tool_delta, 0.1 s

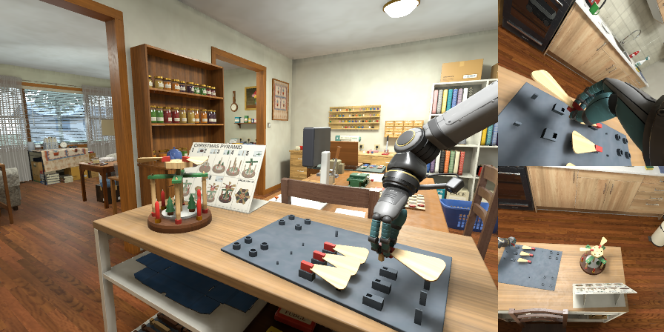R 264 233 458, 0 100 1, -84 1 -54, 8, tips 13 30 105, 20 51 106, 5 50 106. Base. Camera 1190, 0 16 99, 100 0 0

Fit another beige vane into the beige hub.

R509514479500501524492t500510497i500496499m500496498
